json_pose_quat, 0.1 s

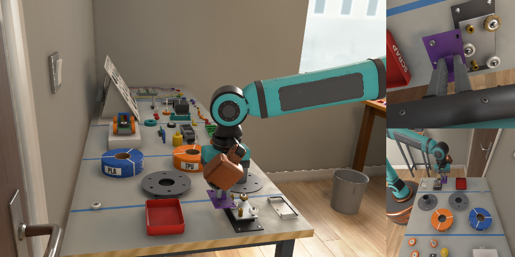R 654 -112 75, -1 0 -100, -99 -11 1, 11. Base. Camera 818 615 494, -11 -94 -32, -99 10 4
{"arm": {"position": [0.654, -0.112, 0.075], "rotation": [0.002, 0.745, -0.667, -0.003], "gripper": 0.011}, "base": [0.000, 0.000, 0.000]}

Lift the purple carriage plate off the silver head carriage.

{"arm": {"position": [0.687, -0.107, 0.053], "rotation": [0.000, 0.745, -0.667, -0.002], "gripper": 0.000}}
